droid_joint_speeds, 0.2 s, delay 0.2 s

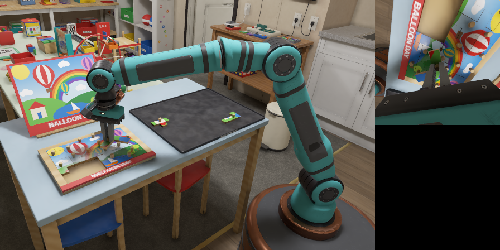R joints -78 25 77 0 78 109, 236 826 860, 0 0 -100, 52 85 0, 11. Camera -649 838 1422, 82 -28 -50, -29 -96 6

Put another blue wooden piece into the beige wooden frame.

[-0.09, 0.16, -0.21, 0.02, 0.02, 0.87, 1.00]
